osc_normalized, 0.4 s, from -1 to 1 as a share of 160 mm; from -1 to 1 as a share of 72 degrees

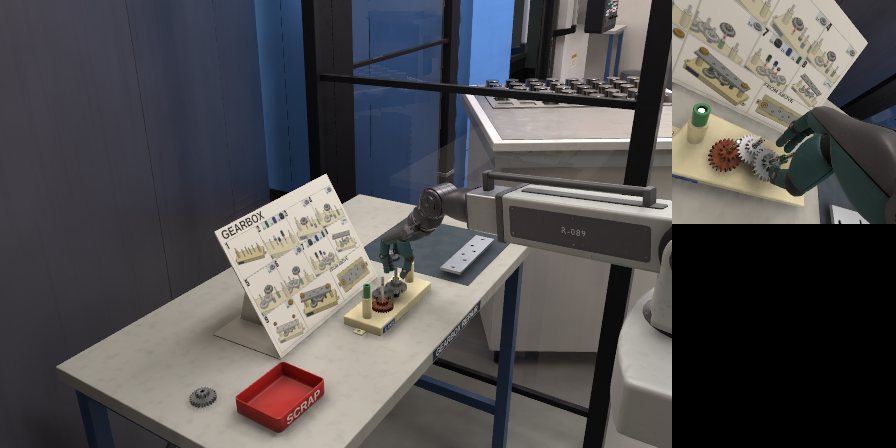R 676 -152 94, 0 0 -100, 97 -23 0, 28, tips 15 26 122, 24 69 123, 7 69 123, -9 31 78, -18 32 70. Base. Camera 22 999 778, 53 -75 -39, -82 -57 -3

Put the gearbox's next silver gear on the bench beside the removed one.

[-0.003, 0.000, -0.132, 0.000, 0.000, -0.007, 0.41, 0.000, 0.000, 0.000, 0.000, 0.000, 0.000, 0.000, 0.000, 0.000, 0.000, 0.000, 0.000, 0.000, 0.000, 0.000, 0.000, 0.000, 0.000]
